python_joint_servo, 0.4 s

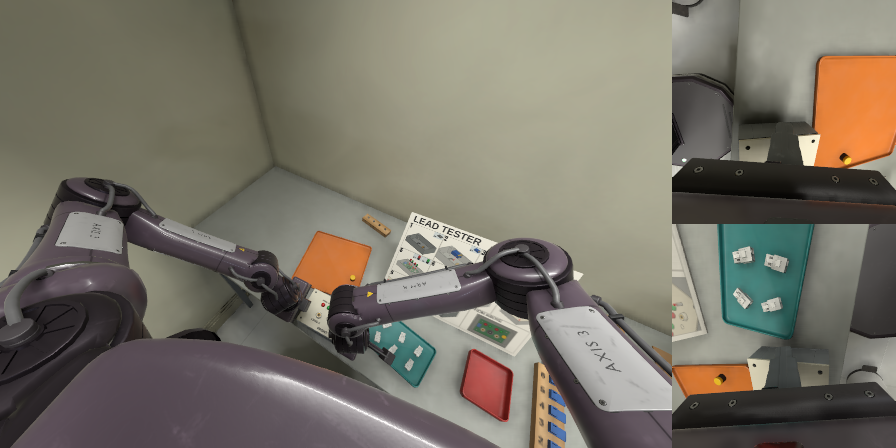R joints 75 -6 -123 99 -70 -36 116, 309 28 54, 30 -6 -95, -95 12 -30, 0. L joints 72 60 -124 122 -32 -45 35, 333 216 56, 30 -1 -95, 95 -12 30, 0. Torso joints 829. Base. Head 20 50. Camera 125 28 756, 60 22 -77, 34 -94 0
right.servo_j([1.301, -0.098, -2.148, 1.724, -1.218, -0.623, 2.017])
right.gripper.move(0.000)
left.servo_j([1.251, 1.053, -2.171, 2.130, -0.558, -0.786, 0.608])
left.gripper.move(0.000)
torso.move(0.829)
base.move(0.000, 0.000, 0.000)
head.move(0.352, 0.879)

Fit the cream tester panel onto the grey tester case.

right.servo_j([1.308, -0.070, -2.154, 1.757, -1.190, -0.641, 2.007])
left.servo_j([1.220, 1.093, -2.145, 2.125, -0.523, -0.755, 0.542])
